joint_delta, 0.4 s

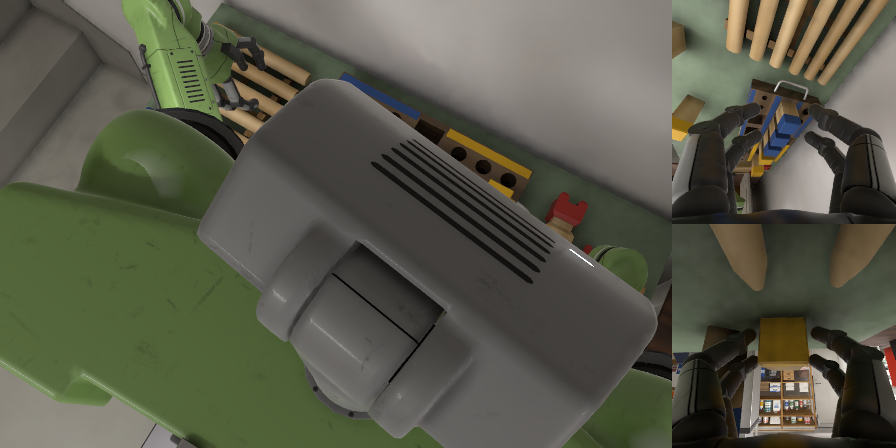R joints 13 -15 57 19 123 134 -149, 239 -265 31, -71 3 -70, -4 -100 0, 60, tips 18 -38 146, 18 38 146, -18 38 146, -18 -38 146. L joints 48 -13 56 67 146 145 -79, 414 424 229, 24 -28 -93, 93 33 14, 52, tips 19 34 146, 18 -34 146, -18 -34 146, -18 34 146. Torso joints 845. Base. Camera -6 -10 1199, 26 17 -95, 49 -87 -2

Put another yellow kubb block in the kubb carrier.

R501500492506506490505499t500501500i500499500m500499500r500501500 L500500500500500500500499t500500500i500499500m500499500r500500500 B500500500
